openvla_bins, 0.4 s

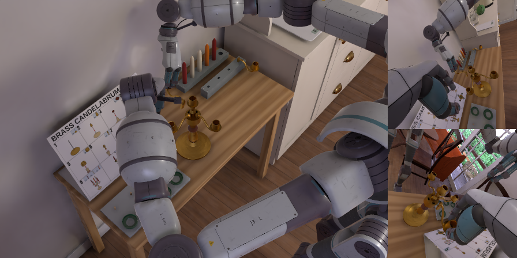R -93 -181 1661, -19 62 76, 11 78 -61, 18, tips 22 38 153, 30 78 154, 5 75 154. L -113 -56 1397, 2 60 80, -3 80 -60, 37, tips 21 -29 153, 30 -86 154, 6 -87 154. Base. Camera 1485, -1 -61 -79

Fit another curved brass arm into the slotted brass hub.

133 132 127 126 132 121 7 128 128 128 128 128 128 128 128 128 128 128 128 128 128 128 79 128 128 128 128 128 128 128 128 128 128 128 128
